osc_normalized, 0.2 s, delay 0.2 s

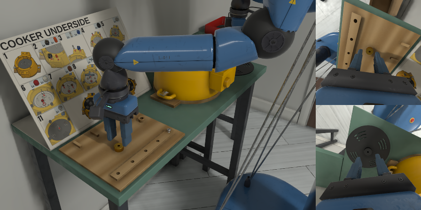R 320 -292 75, 0 0 -100, -34 94 0, 42. L 443 353 42, 0 -1 -100, 100 -4 0, 35. Base. Camera 88 840 520, 38 -75 -54, -89 -45 0

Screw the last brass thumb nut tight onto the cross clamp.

[0.000, 0.000, 0.000, 0.000, 0.000, 0.000, 0.11, 0.000, 0.000, 0.000, 0.000, 0.000, 0.000, 0.25, 0.000, 0.000, 0.000]
